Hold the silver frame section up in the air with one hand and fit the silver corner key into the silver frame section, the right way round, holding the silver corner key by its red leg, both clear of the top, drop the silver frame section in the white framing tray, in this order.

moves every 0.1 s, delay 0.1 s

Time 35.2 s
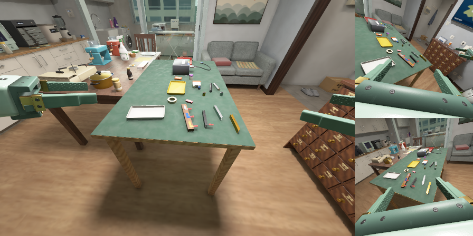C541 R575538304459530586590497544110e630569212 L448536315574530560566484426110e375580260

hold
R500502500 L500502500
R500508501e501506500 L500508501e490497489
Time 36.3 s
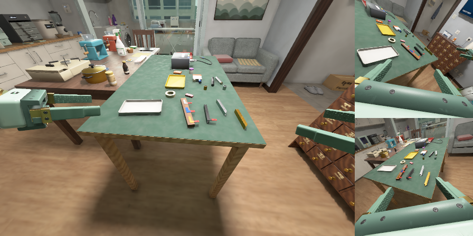C541 R574547300459536583590501544110e629570205 L447545313574537556566478428110e371577248

R502531508497500501500e502521506 L501529509497500501500e500520506
R502534509496500501500e502523507 L501533510496500500500e501522506
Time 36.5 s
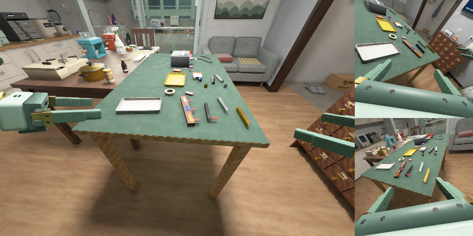C541 R574548299458538583590503544110e629570204 L447546312574539555566477428110e370576247

R502534510496500501500e502523508 L502533510496500500500e501523506
R501532509496500501500e502522507 L502531508496500501500e501522507
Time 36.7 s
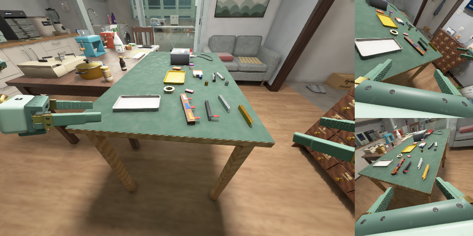C541 R574551298458540581590505544110e629569202 L447548311574541554566475429110e370576245

R501528506497500500500e502520507 L501526506497500501500e500519507
R501520504498500500500e503516507 L501519505498500501500e499515508
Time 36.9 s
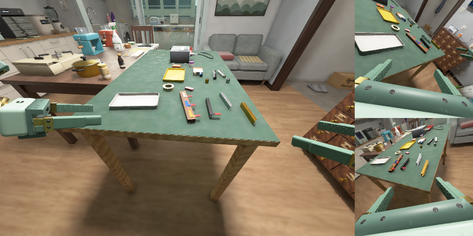C541 R574552297458542580590507543110e628569201 L446550310573542553566474430110e369575243

hold
hold
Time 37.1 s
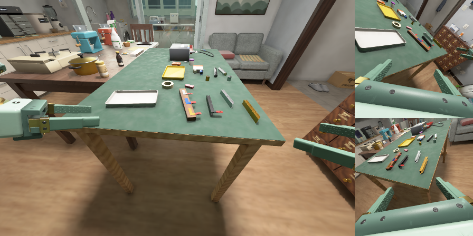C541 R574551295458543580590507543110e629567200 L446548309573543553566473430110e369574243

hold
hold
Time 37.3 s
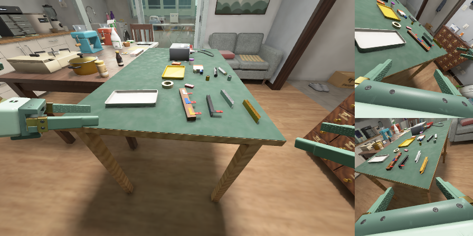C541 R574551296458542580590507544110e629568200 L446549309573543553566474430110e369574244

hold
R498501506499501500460 L502499506498500499460
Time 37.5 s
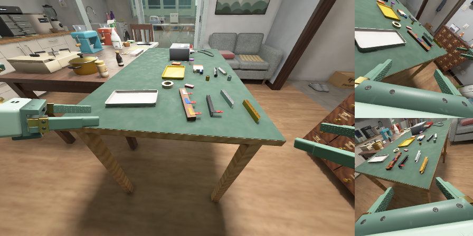C541 R574552296458543580590507543110e629568200 L446549309573543553566473430110e369574243

R494501513499503499460 L504496513497500498460
R491502521499504499460e510473518 L507494521496500496460
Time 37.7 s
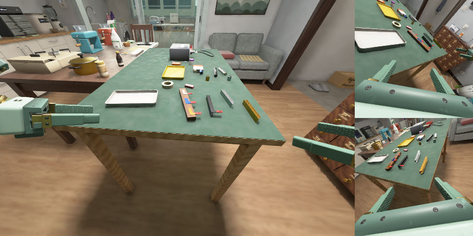C541 R572552298460544580591507542073e630564202 L447548312574544552566471430070e368571246

R490502524499505499462e505483530 L509492526495500495466
R491502526498506498500e498503542 L510492528494499495500
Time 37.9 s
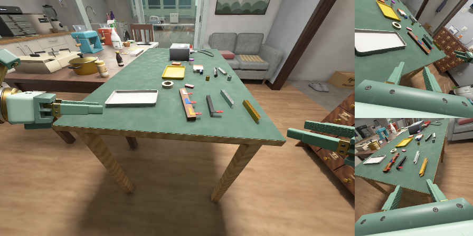C541 R571553304463545581592507538036e632559208 L449547318575543550564466431036e367566250

R490501525498505498500 L509492526494499496500
R490501523498505499500 L508492524495499497500
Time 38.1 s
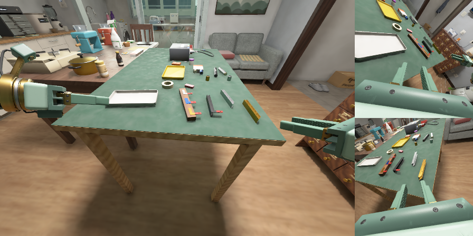C541 R569553309467547582594506535035e630562218 L452545323576543548564461434036e365558253

R490501521499505499500e491504534 L507492523496498497500
R490501522499505499500 L506493524496497497500e503481517
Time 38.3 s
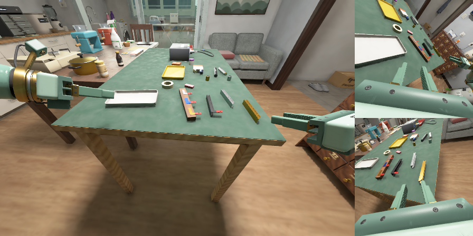C541 R567554314470548582595505531035e629563226 L453544328577544547564458436036e365551257

R489502526498505498500 L509492527496495498500e513501530
R487503530498506498500 L513491531496493500500
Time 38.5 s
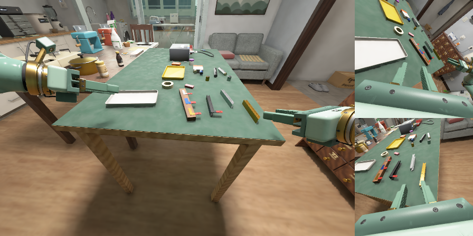C541 R564554320474550583596505527035e626564234 L455543334576545548565455439036e367551263

R486503533498507498500 L517491533495491503500
R485502536497508498500 L520491533496488505500
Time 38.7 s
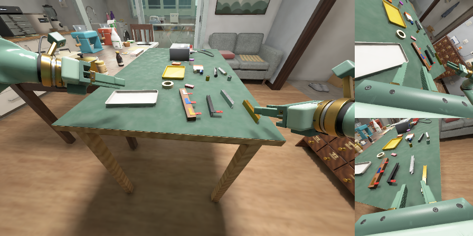C541 R562555327479552583597503523035e622564242 L459541341572548550569454445036e373553272

R483502539497509498500e479483543 L521491533496485507500
R483502537497508498500e485469536 L520491529497484509500
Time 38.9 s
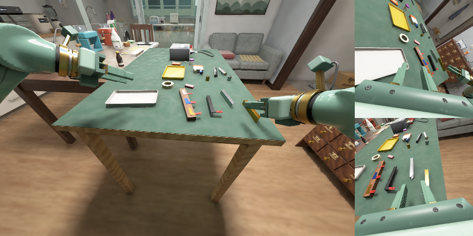C541 R558556335485554583599502516035e617561252 L463540348564553556577456453036e380552282

R487502530498507498500e489467526 L518491525498484510500
R492500520499505498500e492477516 L517492522498485510500
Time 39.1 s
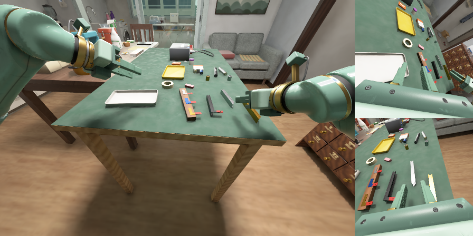C541 R555557342491556582599501511035e615554258 L467538354553559561585462463036e387547289

R496499511e495487509 L516493520498485511500
R498500504e499495503 L516494518499485511500
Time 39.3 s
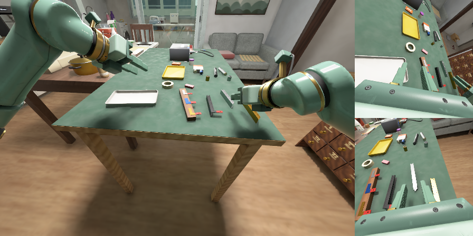C541 R554557345493556582600500509035e613551260 L471537358541564565591468473036e394542295

L516493517499485511500
L516493516499485511500e534465516
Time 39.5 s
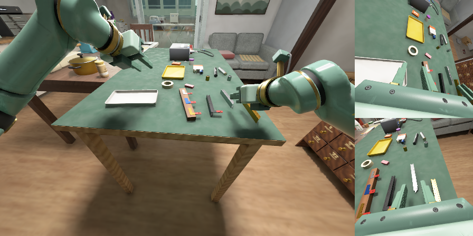C541 R554557345493556582600500509035e613550260 L474536362529567568595475484036e401536299

L516493516499485511500e534461512
L515492516499486511500e537461509
